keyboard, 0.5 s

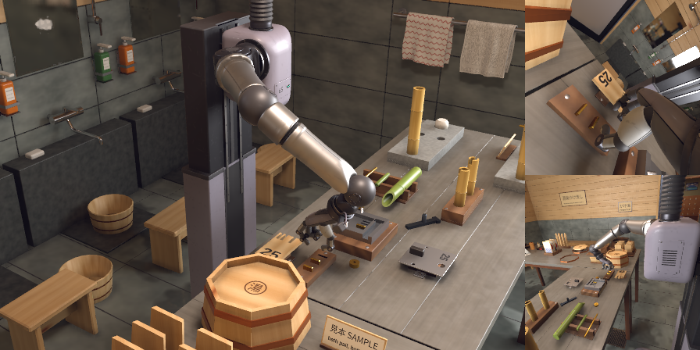R 123 817 1258, 0 100 0, -83 0 56, 19, tips 14 17 90, 14 61 92, 5 36 62, -8 34 55. Base. Camera 874, 0 44 90, 100 0 0

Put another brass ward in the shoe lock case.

> f12
